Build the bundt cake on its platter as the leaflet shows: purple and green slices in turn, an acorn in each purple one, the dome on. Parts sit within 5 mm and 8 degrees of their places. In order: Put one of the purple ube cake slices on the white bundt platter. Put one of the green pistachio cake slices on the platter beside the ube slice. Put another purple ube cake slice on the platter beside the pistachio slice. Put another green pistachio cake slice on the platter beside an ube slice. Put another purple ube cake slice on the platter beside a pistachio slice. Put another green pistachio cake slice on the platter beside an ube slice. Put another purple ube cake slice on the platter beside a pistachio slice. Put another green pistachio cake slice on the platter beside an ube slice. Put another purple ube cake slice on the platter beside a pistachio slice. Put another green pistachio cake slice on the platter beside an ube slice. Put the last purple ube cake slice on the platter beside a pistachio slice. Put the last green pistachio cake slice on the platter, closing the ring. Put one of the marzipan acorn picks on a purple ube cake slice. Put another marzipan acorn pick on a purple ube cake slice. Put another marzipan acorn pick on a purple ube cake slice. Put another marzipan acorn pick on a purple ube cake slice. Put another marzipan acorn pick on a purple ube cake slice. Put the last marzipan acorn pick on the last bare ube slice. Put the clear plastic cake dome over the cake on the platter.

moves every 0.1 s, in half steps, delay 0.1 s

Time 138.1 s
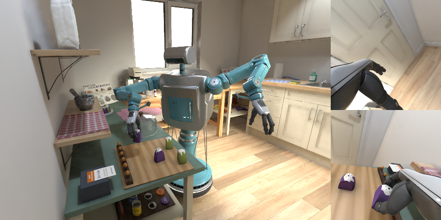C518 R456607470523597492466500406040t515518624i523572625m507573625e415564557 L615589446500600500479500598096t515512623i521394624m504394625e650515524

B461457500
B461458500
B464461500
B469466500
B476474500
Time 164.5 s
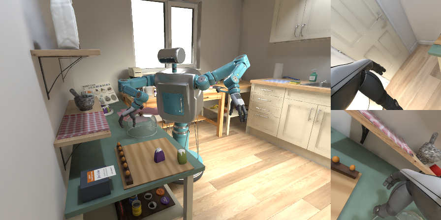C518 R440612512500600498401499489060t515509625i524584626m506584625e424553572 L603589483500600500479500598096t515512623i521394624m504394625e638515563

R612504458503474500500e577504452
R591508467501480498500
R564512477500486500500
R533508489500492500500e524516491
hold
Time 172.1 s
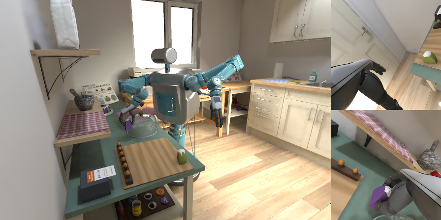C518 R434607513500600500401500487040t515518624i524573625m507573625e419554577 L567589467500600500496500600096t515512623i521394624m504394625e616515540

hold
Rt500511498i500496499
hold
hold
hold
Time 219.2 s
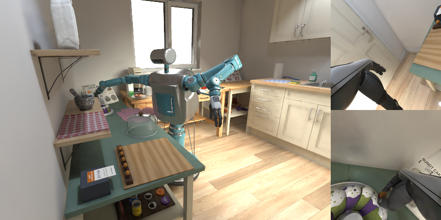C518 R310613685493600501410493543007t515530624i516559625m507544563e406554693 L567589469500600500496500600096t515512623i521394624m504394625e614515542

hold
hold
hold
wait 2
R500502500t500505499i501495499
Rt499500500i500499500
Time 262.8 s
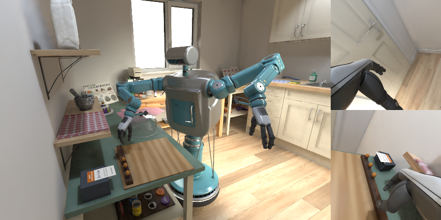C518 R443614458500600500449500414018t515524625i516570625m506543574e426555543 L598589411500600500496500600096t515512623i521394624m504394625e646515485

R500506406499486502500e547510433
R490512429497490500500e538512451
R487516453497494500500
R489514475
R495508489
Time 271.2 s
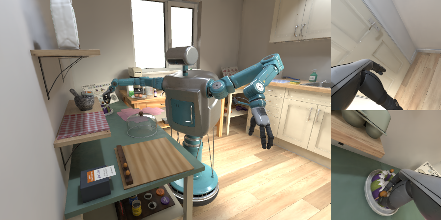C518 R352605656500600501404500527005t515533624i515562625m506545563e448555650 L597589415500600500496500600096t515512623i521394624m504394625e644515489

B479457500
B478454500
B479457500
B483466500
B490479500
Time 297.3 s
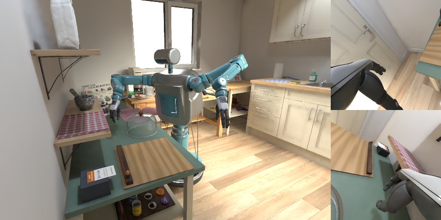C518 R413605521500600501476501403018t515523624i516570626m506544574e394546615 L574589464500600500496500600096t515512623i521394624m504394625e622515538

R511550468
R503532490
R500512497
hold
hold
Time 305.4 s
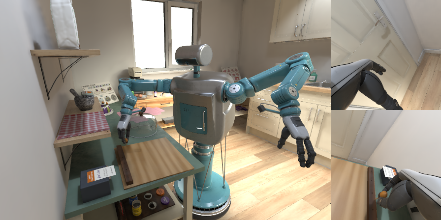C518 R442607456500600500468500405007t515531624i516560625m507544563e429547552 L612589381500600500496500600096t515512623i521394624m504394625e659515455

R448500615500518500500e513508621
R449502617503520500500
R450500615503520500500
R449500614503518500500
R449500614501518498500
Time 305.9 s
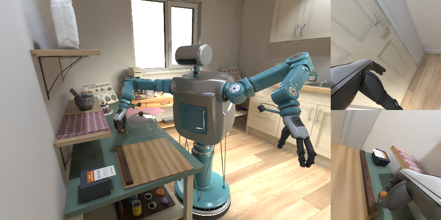C518 R428606487500600500452500412007t515531624i516560625m507544563e436551584 L612589381500600500496500600096t515512623i521394624m504394625e659515455

R449500614500518500500
R452500613502518501500
R452500613503518500500e567518581
R450500615501518498500e568522572
R449500614500520500500e571518562
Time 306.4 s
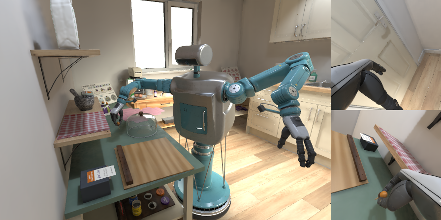C518 R416606515500600500439500420007t515531624i516560625m507544563e450554604 L612589382500600500495500600096t515512623i521394624m504394625e659515456

R450498615502520501500e565512550
R450500615503518500500e559510541
R450500612502518501500e550512529
R449500614500520500500e547508527
R450500615500520500500e534504518
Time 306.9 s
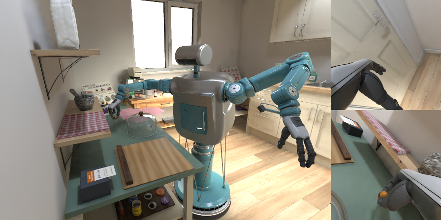C518 R403606546500600500427500432007t515531624i516560625m507544563e467558617 L612589382500600500495500600096t515512623i521394624m504394625e659515455

R452500613502518501500e528504513
R452500609502518501500e521508508
R454500600500516500500e512508504
R465498578500512500500
R478498553502510501500
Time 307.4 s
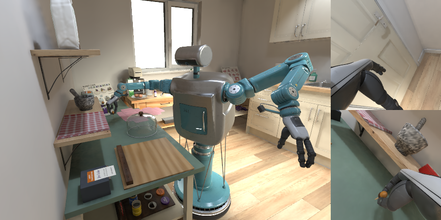C518 R390606575500600500416500445007t515531624i516560625m507544563e474560621 L612589381500600500495500600096t515512623i521394624m504394625e659515456

R488500526
hold
hold
hold
hold
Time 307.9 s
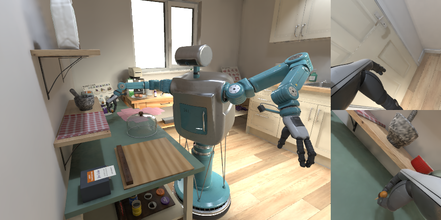C518 R387606582500600500414500449007t515531624i516560625m507544563e474560621 L612589382500600500495500600096t515512623i521394624m504394625e659515456

B500499500
B497494500
B493485500
R499502504 B488474500
B483465500
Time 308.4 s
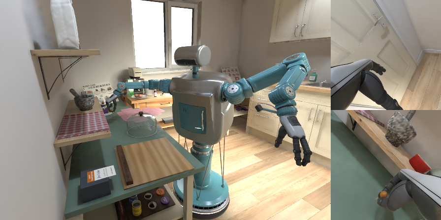C518 R385606586500600501414500449007t515531624i516560625m507544563e472560624 L610589386500600500496500600096t515512623i521394624m504394625e658515459

B479457500
B476450500
B474446500
B473444500
B473443500
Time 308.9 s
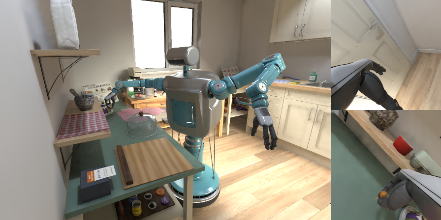C518 R372606614500600500414500449007t515531624i516560625m507544563e461560649 L598589413500600500496500600096t515512623i521394624m504394625e646515484

B473445499
B475449499
B478454500
B482461500
B486470500
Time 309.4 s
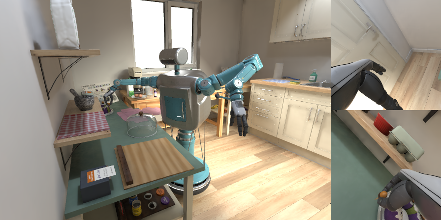C518 R359606646500600500414500449007t515531624i516560625m507544563e446560683 L584589444500600500496500600096t515512623i521394624m504394625e631515518

B490480500
B495490500
hold
hold
hold
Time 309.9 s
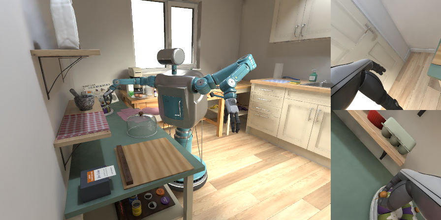C518 R356606651500600500414500449007t515531624i516560625m507544563e443560689 L582589450500600500496500600096t515512623i521394624m504394625e628515524

hold
hold
hold
R483496513500504500500
R462494529500506500500
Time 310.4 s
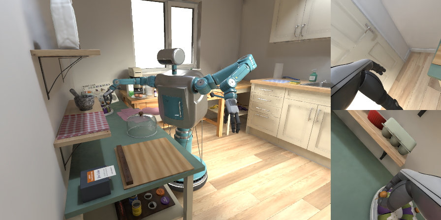C518 R355606652500600500413500450007t516531624i516560625m507544563e443559689 L582589450500600500496500600096t515512623i521394624m504394625e629515524

R444496543500510500500
R435498549500512500500
R440498545500510500500
R452498535500508500500
R473500520
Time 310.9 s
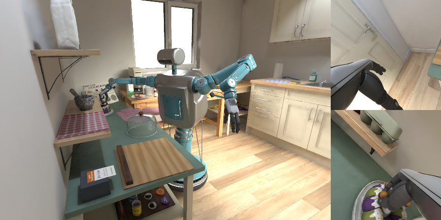C518 R341605662501600500410501457007t516531624i516560625m507544563e433558684 L582589450500600500496500600096t515512623i521394624m504394625e629515524

R488500509
hold
R499500502500502503500
hold
hold
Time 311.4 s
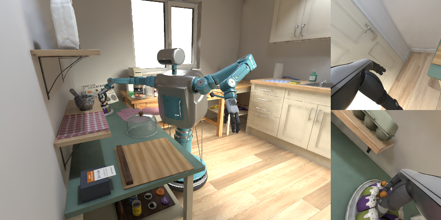C518 R339605664500600500409500459007t516531624i516560625m507544563e431558682 L582589450500600500496500600096t515512623i521394624m504394625e629515524

hold
hold
hold
R501500498
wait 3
R500502500498500506500
R499506502499500512500
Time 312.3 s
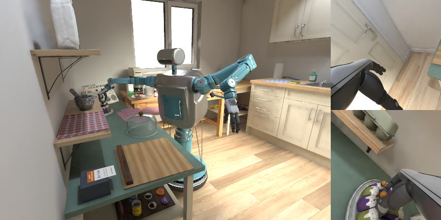C518 R339605664499600500409499459007t516531624i516560625m507544563e432558683 L582589450500600500496500600096t515512623i521394624m504394625e629515524

R499508502498500509500
R500512500
R500516500
R500520500e500514500
R500526500e501514498
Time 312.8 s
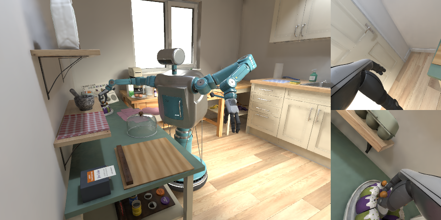C518 R338608664494600499409494459007t516531624i516560625m507544563e433559684 L582589450500600500496500600096t515512623i521394624m504394625e629515524

R500530500
R501528498
R500520500
R500510500
hold
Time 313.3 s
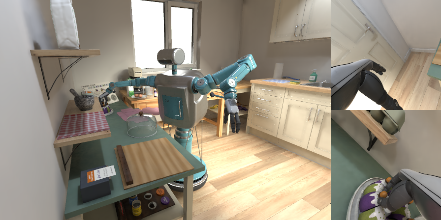C518 R338615664494600499409494459007t516531624i516560625m507544563e433561683 L582589450500600500496500600096t515512623i521394624m504394625e629515524

hold
hold
hold
R500502500t500505499i501495499
Rt500499500i500499500
Ri500501500
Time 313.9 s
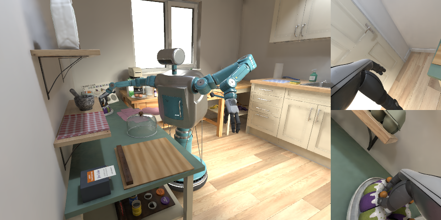C518 R338615664494600499409494459007t515530624i516561625m507544563e433561683 L582589450500600500496500600096t515512623i521394624m504394625e629515524

R500496500t500498500i500501500
R501478498t500498500i500502500
R508460496500498500500t500498500i500503500
R529448484500492500500t500495500i500507500m500500503
R554446470501486498500t500496500m500499504
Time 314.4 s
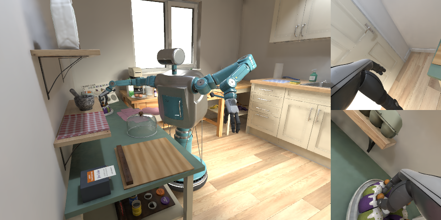C518 R340609663494600499410494458012t515527624i516564626m506544563e434560684 L582589450500600500496500600096t515512623i521394624m504394625e629515524

R574458460501480496500m500498505
R583476454501478496500m500499507
R572490459500482497500m500500506e546510519
R556496467500486497500m500502504
R533500482500490497500m500500502
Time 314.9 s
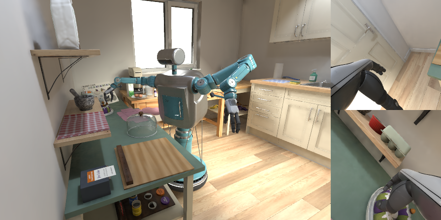C518 R359601653496600499417496444018t515524624i516569626m507543572e446560690 L582589450500600500496500600096t515512623i521394624m504394625e628515524

R512500494m500500502
hold
hold
Ri500501500
Rt500497501i500506501m499500504
Rt500486502i500515501m499504520
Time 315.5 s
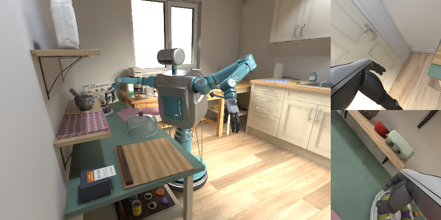C518 R361601652497600499419497441018t515523624i516570626m507543574e448560691 L582589450500600500496500600096t515512623i521394624m504394625e628515524

Rt500476501i503526500m497525542
Rt500472499i503526499m497548545
Rt500477497i505521497m499558529
Rt500486497
Rm501521500
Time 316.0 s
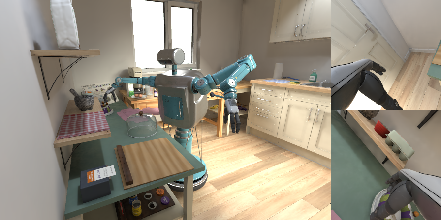C518 R361601652497600499419497441091t515492624i520602625m503594626e448560691 L582589450500600500496500600096t515512623i521394624m504394625e628515524

Ri501504499
hold
Rm500501500
hold
hold
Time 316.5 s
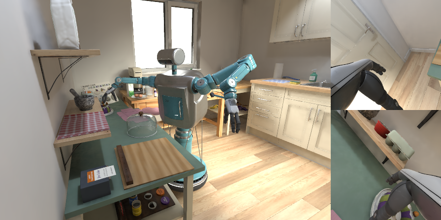C518 R361601652497600499419497441096t515488623i521605624m504606625e448560691 L582589450500600500496500600096t515512623i521394624m504394625e628515524

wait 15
R505474494t500507502i500498501m500497501
R511448481500496500500t500513501i500492501m500491500
R528440451500488500500t500516501i500488501m500488500
R547444423500480500500i500488500m500489500
R560460405501474498500t500510500i500490500m500488500e494500498
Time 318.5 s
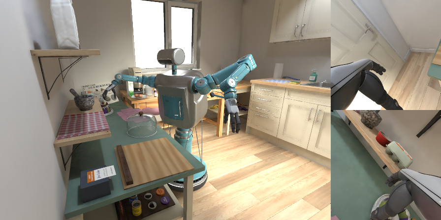C518 R366591644497600499423497436079t515502625i521595626m504596625e448558691 L582589450500600500496500600096t515512623i521394624m504394625e628515524

R566478397500472497500t500506500i500489500m500488500
R566490392500472497500t500507500i500490500m500488500
R568496391498472499500t500505500i500496500m500495500
R568500391498472499500t500501500m500499500e463496483
R565500391498470499500t500504500i500498500m500499500e452498477
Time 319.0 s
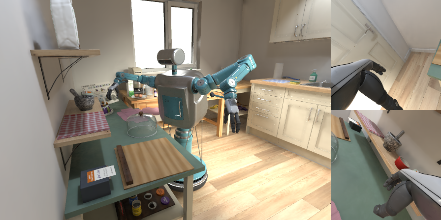C518 R384587616498600499441498419055t515512624i521582626m504582625e444556690 L582589450500600500496500600096t515512623i521394624m504394625e628515524

R565500391498470499500t500501500i500498500m500498500e446490473
R566500392500472497500t500502500m500499500e436488463
R568500391501472498500t500506500i500496500m500497500
R566500392500472500500t500501500i500499500m500499500
R568500394498472499500t500499500
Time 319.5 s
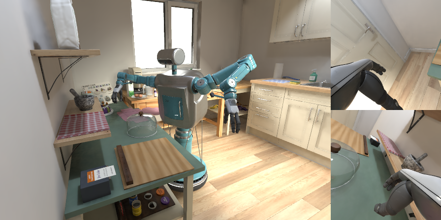C518 R402587587499600500465499406049t515516625i521579626m504580625e428554680 L582589450500600500496500600096t515512623i521394624m504394625e628515524

R568498394498472499500i500502500m500501500
R569500392498472499500
R571500393500472500500
R570500395500474500500e437484379
R570498395498474499500e452478373
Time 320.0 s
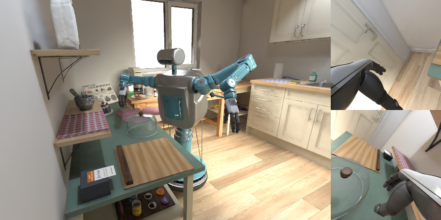C518 R422587555499600500493499400052t515513624i521580626m504580625e404549649 L582589450500600500496500600096t515512623i521394624m504394625e628515524

R571498396498472499500
R571500396500472500500
R572502394500474500500
R572500394498474499500
R570500398498474499500e515492375
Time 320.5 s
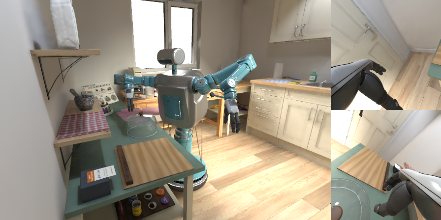C518 R440587530500600500515500401052t515513624i521580626m504580625e398546619 L582589450500600500496500600096t515512623i521394624m504394625e629515524

R567502402498476499500e523490388
R552508422497480500500
R537512446497486500500
R517508473
R504502491500498500500
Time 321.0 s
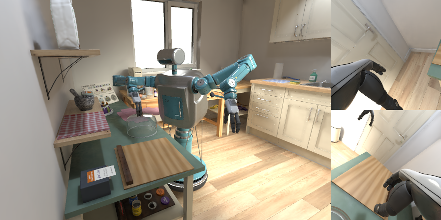C518 R454588510500600500533500405052t515513624i521580626m504580625e404545592 L582589450500600500496500600096t515512623i521394624m504394625e628515524

hold
hold
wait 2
B497498499
B488491494
R500500503 B475482489
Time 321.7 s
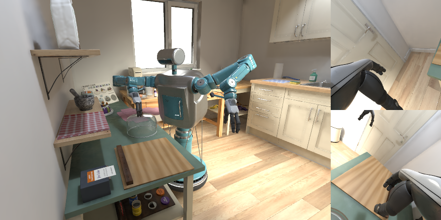C518 R454588509500600500533500406052t515513624i521580626m504580625e404546592 L582589450500600500496500600096t515512623i521394624m504394625e628515524

B465474484
B458470482
B457469481
B460471483
B468477486
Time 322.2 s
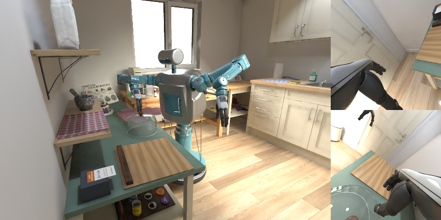C518 R451588539500600500527500404052t515513624i521580626m504580625e406546623 L575589471500600500502500600096t515512623i521394624m504394625e626515542

B479485491
B492494496
hold
hold
hold
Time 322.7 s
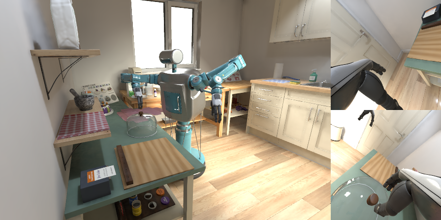C518 R450589553500600500524500403052t515513624i521580626m504580625e408546639 L572589482500600500505500600096t515512623i521394624m504394625e625515552

hold
hold
hold
R503504502
R505510506500498500500
R504520505
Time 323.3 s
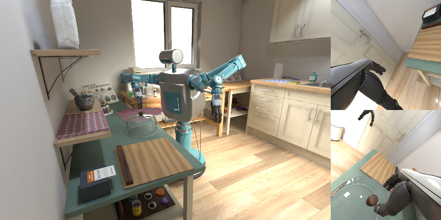C518 R450589553500600500524500403052t515513624i521580626m504580625e408546639 L572589482500600500505500600096t515512623i521394624m504394625e625515552

R500532503
R500546500
R500552500t500503500i500497500m500497500
R500544500t500505500i500495500m500495500
R500530500t500505500i500495500m500495500
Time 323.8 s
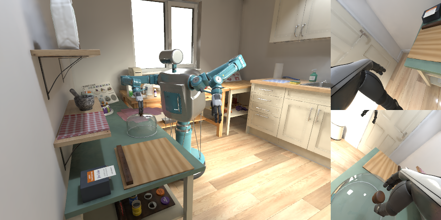C518 R451598554500600500525500403051t515514624i521580626m504580625e407551639 L572589482500600500505500600096t515512623i521394624m504394625e625515552

R500514500t500505500i500494500m500495500
Rt500504500i500494500m500495500
Rt500504500i500494500m500495500
R500500500t500504500i500494500m500495500
Rt500504500i500494500m500495500
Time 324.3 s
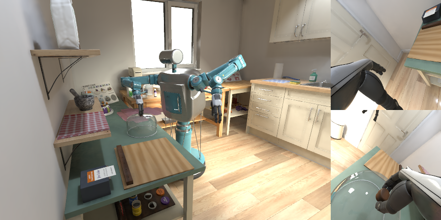C518 R451602554500600500525500403036t515521625i521571626m504572625e407554640 L572589482500600500505500600096t515512623i521394624m504394625e625515552

Rt500505500i500499500m500495500
Rt500505500m500495500
Rt500500499m500498500
Rt501510498i500490498m500497499
Rt501519495i500484496m500494497
R500498500
R499480502t501519495i499485496m500494498
